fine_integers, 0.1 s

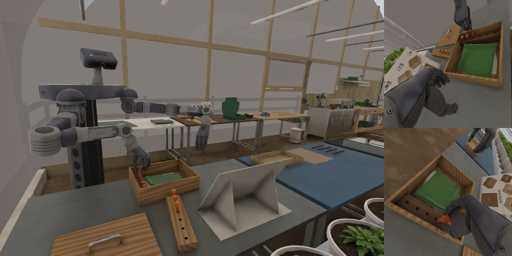R 403 -99 138, -11 -13 -98, 65 74 -17, 14, tips 14 32 124, 24 63 126, 6 59 125, -10 43 56, -22 42 51. L 614 230 199, -1 0 -100, -9 100 0, 58, tips 15 -10 124, 21 -83 125, 4 -84 125, -13 -84 122, -28 -85 109. Base. Camera 1006 -855 589, -37 90 -23, 92 39 3
40349,-9931,13754,-10747,-28785,2546,1385,1423,3193,12414,2367,6264,12553,598,5893,12502,-1035,4280,5589,-2183,4169,5118,61411,22981,19899,1451,-31302,-2,5822,1537,-1001,12392,2090,-8283,12515,413,-8363,12503,-1267,-8364,12165,-2773,-8539,10917,0,0,0

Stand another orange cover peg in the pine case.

40540,-9809,13608,-10749,-28785,2544,0,1561,4553,12025,2211,5370,12259,590,5394,12303,-1057,4314,5566,-2141,4166,5120,61405,22981,19906,1448,-31301,-4,5889,1542,-980,12390,2094,-8288,12512,416,-8369,12499,-1291,-8315,12218,-2810,-8505,10914,-1,0,0
